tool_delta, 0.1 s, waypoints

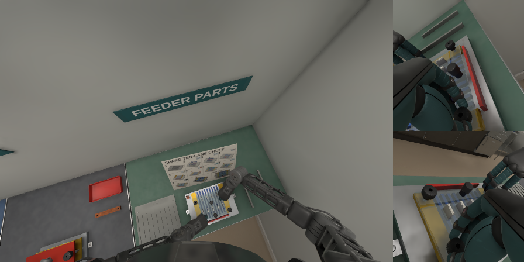R 171 932 -50, 0 100 -1, -56 -1 -83, 16, tips 14 31 124, 24 62 125, 7 63 125, -10 41 57. L 22 931 -198, -1 100 1, -90 0 -45, 16, tips 17 -31 124, 24 -63 125, 6 -60 125, -10 -40 59. Base. Head 0 69. Camera 992, 0 93 36, 100 0 0

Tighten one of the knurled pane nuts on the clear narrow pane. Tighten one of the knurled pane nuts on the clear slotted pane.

R500500499500500561485t502516495i499494498m500493497r500501498 L499500500500501562485t500484495i499507498m500507497r500499498 B500500500 E500499
